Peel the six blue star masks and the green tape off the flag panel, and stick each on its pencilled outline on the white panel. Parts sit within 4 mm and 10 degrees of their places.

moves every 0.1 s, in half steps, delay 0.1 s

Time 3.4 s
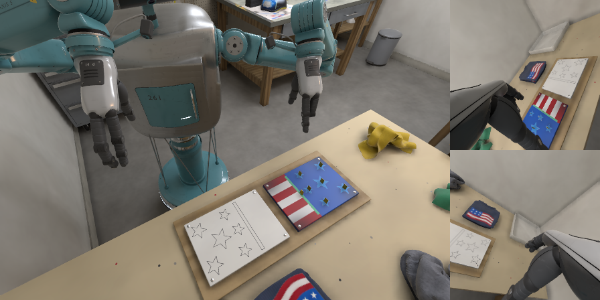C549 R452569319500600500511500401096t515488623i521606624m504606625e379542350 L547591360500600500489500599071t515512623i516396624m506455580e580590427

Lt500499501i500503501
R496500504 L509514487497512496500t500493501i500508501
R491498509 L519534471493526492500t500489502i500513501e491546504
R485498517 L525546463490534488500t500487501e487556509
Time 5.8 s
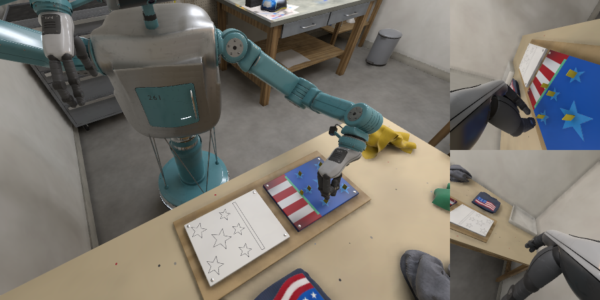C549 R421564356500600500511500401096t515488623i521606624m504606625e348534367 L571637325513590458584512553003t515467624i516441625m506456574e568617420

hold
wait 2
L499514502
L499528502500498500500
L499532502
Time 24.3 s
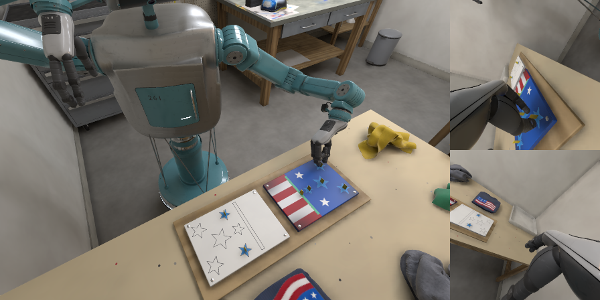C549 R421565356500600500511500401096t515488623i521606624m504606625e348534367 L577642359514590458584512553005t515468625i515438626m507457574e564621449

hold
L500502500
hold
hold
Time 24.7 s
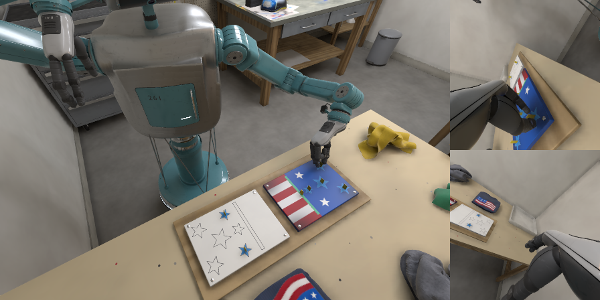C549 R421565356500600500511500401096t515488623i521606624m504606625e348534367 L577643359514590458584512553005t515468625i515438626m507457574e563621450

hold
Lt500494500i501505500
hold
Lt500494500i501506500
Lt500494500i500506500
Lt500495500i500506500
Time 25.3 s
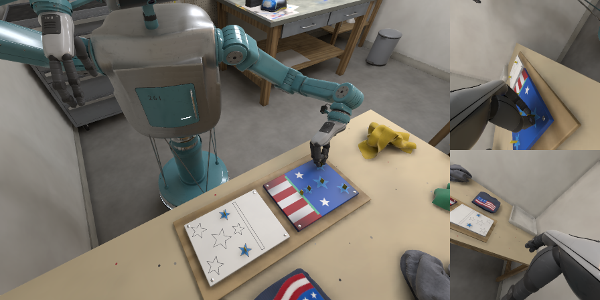C549 R421565356500600500511500401096t515488623i521606624m504606625e348534367 L577643359514590458584512553000t515463625i516443626m507457574e563621450

Lt500496499i500504499
L498498499504500497500t500493497i501507497m500500499
L496496496506500492500t501489496i502510496m500500497
L496482496507500490500t502486495i502509496
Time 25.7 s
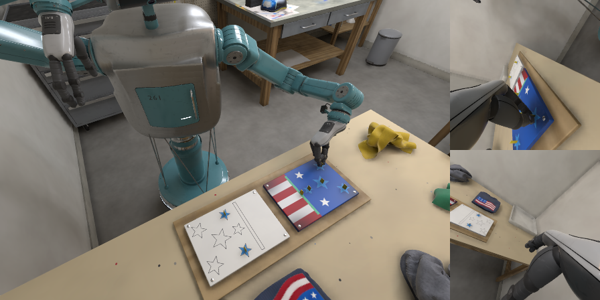C549 R421565356500600500511500401096t515488623i521606624m504606625e348534367 L577643359514590459584511553000t515461625i517449625m507457574e564621450

L495458497504500493500i501507497m500500497
L479454489t502486495i501507497m500500497
L447468471499500502500m500500497
L423486457
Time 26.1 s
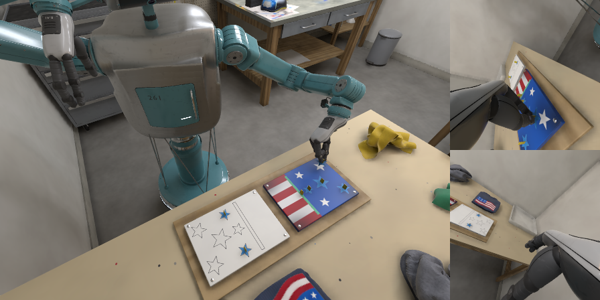C549 R421565356500600500511500401096t515488623i521606624m504606625e348534367 L575636358519591462584505554000t515461625i517450625m507457570e566617448

L409496449m500500497
L405500449497500501500
L403500448496500503500i501506497m500500497
L403500448
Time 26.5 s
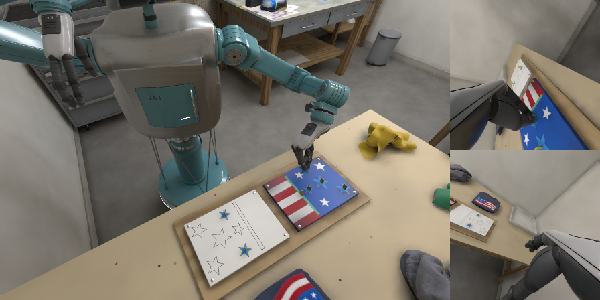C549 R421565356500600500511500401096t515488623i521606624m504606625e348534367 L557634348519591462584506554000t515461625i517450625m507457566e569616443

L404500447498500504500i501506497m500499498
L404500447
L402500446496502503500e483524419
L402502446e465542415
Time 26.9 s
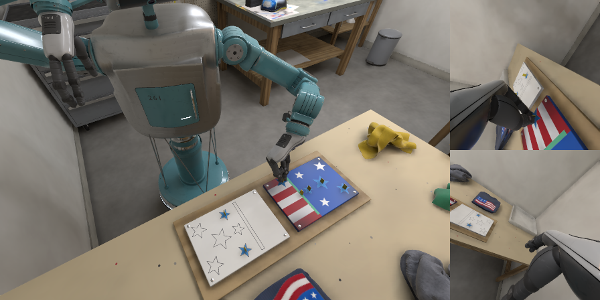C549 R421565356500600500511500401096t515488623i521606624m504606625e348534367 L537635337517591462584507554000t515461625i517450625m507456564e571614430

L402502446498500504500e453546411
L402500446498500504500e446540412
L401500448e440536416
L403500448497500501500
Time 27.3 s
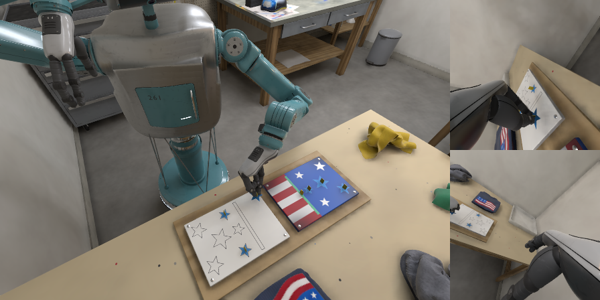C549 R421565356500600500511500401096t515488623i521606624m504606625e348534367 L516635326516591461584509554000t515461625i517450625m507456564e562623411

L403500448
L405500448498500504500
L405500448
L410504452
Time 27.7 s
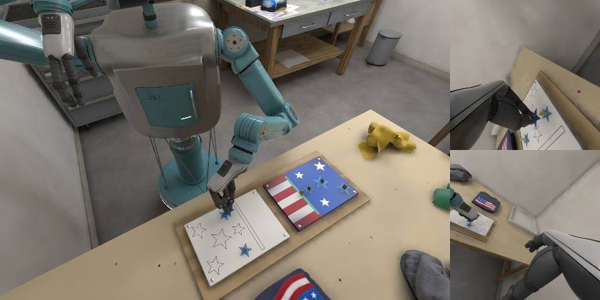C549 R420565356500600500511500401096t515488623i521606624m504606625e348534367 L496635314515590460584510554000t515461625i517450625m507456564e547628395

L419508457497500501500
L442510468
L473506486
hold
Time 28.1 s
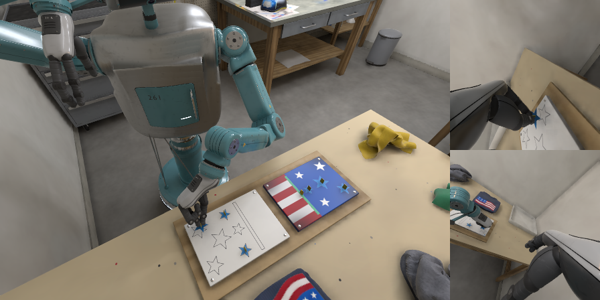C549 R420565355500600500511500401096t515488623i521606624m504606625e348534367 L479636305514590459583511554000t515461625i517450625m507456564e534628384

L502500501
hold
hold
hold
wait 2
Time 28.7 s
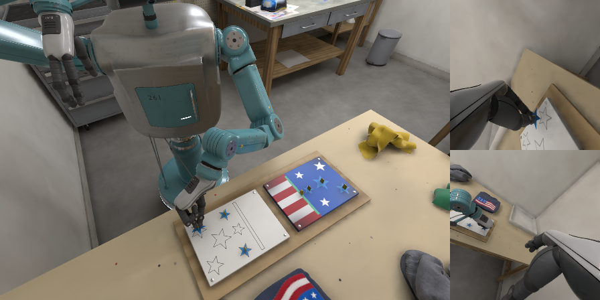C549 R421565356500600500511500401096t515488623i521606624m504606625e348534367 L478636305514590459583512554000t515461625i517450625m507456564e534628384

L498518499500496500500
L496534500503492499500
L496536500503492499500t503486495i501505497m500499499
L498526499
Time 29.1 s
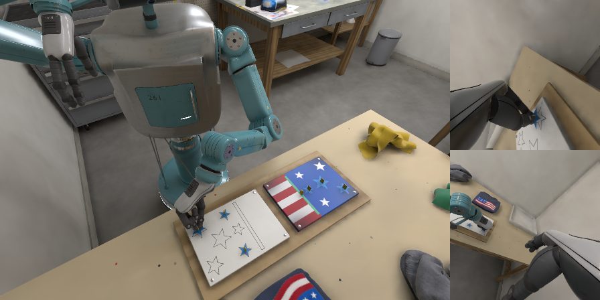C549 R421565356500600500511500401096t515488623i521606624m504606625e348534367 L478641305516590460581511557000t515461625i517450625m507456564e533630385

hold
L500504500
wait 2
Lt502489496i501504498
Lt501496499i500501500
Lt500501500i500499500
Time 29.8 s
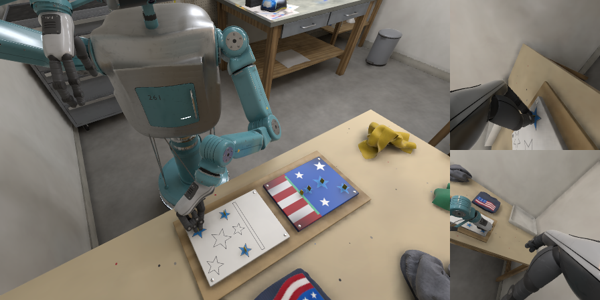C549 R421565356500600500511500401096t515488623i521606624m504606625e348534367 L478643305516590460581511558000t515461625i517450625m507455563e532631386

Lt500501500i500499500
Lt500502500i499498501
Lt500502500i499497501
Lt501505500i499492501m500501502
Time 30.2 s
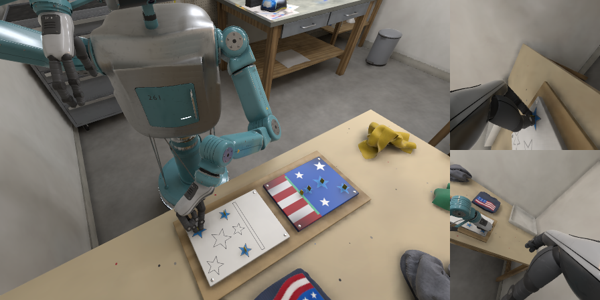C549 R420565356500600500511500401096t515488623i521606624m504606625e348534367 L478643305516590460581511558000t515463625i517448626m507455563e532631386

Lt500510499i498488500m500501505
Li499492499m500500506
Lt500508500m500500506
Li500498499m500499504
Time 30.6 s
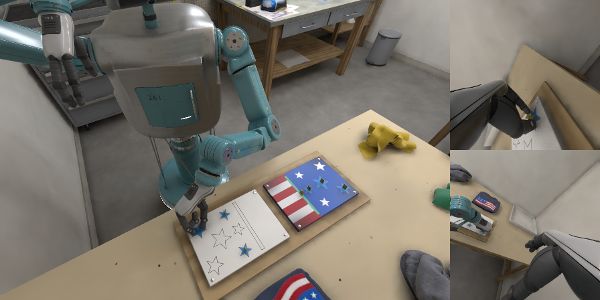C549 R420565356500600500511500401096t515488623i521606624m504606625e348534367 L478643305516590461581511558009t515471624i515439626m507455568e532631386

Lt501503500m500500502
Lt501502500m500500502
Lt501501500
Lt501500500
Lt501499500i500501500m500501501
hold
Lt501498501m500501501
L500490500m500500501
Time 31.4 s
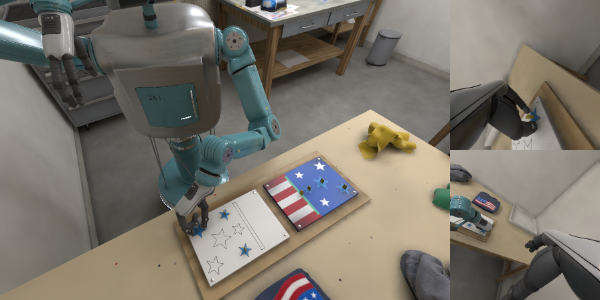C549 R421565356500600500511500401096t515488623i521606624m504606625e348534367 L478643305516590460581511558011t515473624i516439625m507456573e532631386

L500466500
L514452503t500498500
L547460513t500497499
L580478523t500496499
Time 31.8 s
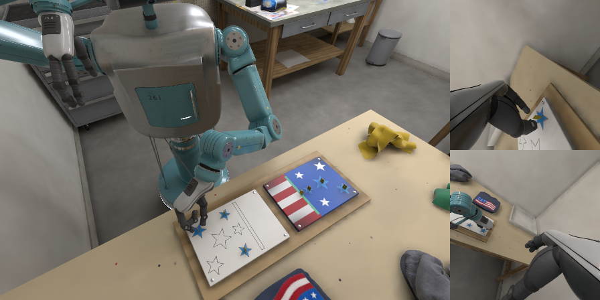C549 R420565356500600500511500401096t515488623i521606624m504606625e348534367 L479638305516590460581511558009t516471625i516439625m507456574e533629384

L602492529500502500500t500497500
L608498530e573494559
L610500531500502500500e569490564
L610502531
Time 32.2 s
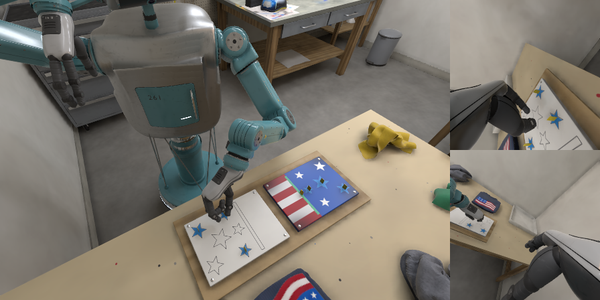C549 R421565356500600500511500401096t515488623i521606624m504606625e348534367 L498635311516590460581511557005t516468624i516439625m507456574e547627393

L612502532
L610502531500502500500
L610500531
L610500531t499500500e545470566
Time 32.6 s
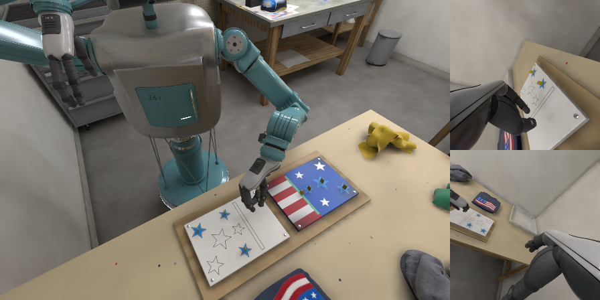C549 R421565356500600500511500401096t515488623i521606624m504606625e348534367 L521635318515590459582512556005t516468624i516439625m507456574e561622408

L610500531e536470561
L610502531500502500500e530470556
L612502532e525470548
L610502531e519476541
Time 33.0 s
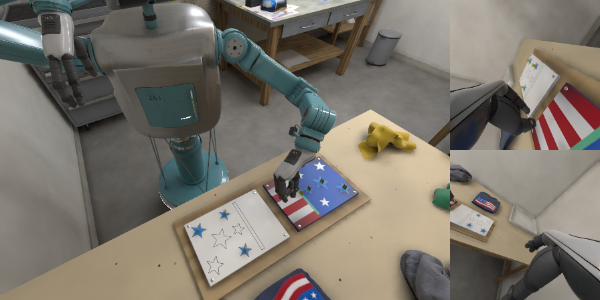C549 R421564356500600500511500401096t515488623i521606624m504606625e348534367 L545635324514590459583512555005t515468625i516439625m507456574e569616421

L610500531e513480531
L610500531500502500500
L610502531
L605504531
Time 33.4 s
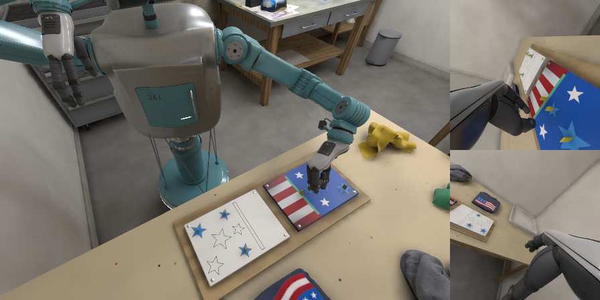C549 R420564356500600500511500401096t515488623i521606624m504606625e348534367 L568635331513590458583513554005t515468625i516439625m507456574e572612429

L596508528
L574510522
L539506511
L510500503501500498500
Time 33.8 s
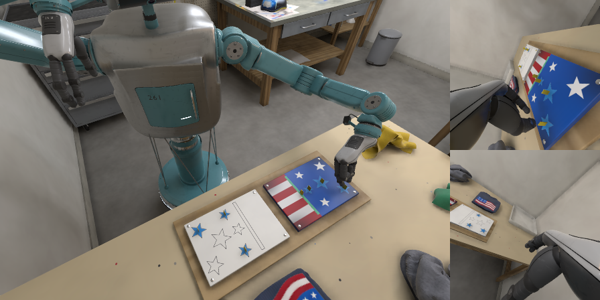C549 R421565356500600500511500401096t515488623i521606624m504606625e348534367 L588636337513590458584513553005t515468625i516439625m507456574e573609429

hold
hold
L501518498
L501532498
